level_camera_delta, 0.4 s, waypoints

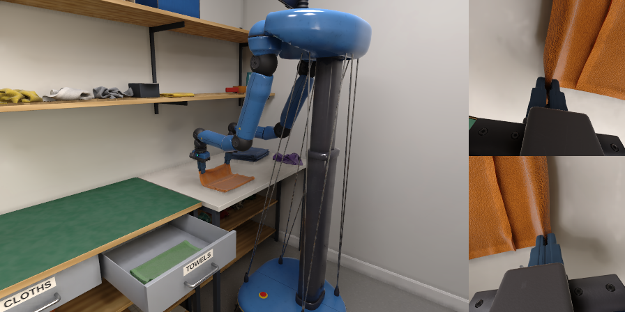R -44 498 1741, -19 97 -13, -80 -7 60, 4. L -185 500 1561, 1 99 15, 80 8 -59, 8. Base. Camera 1383, 0 25 97, 100 -1 0

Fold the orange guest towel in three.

R537481473504500503496 L536482474503500504496 B500500500
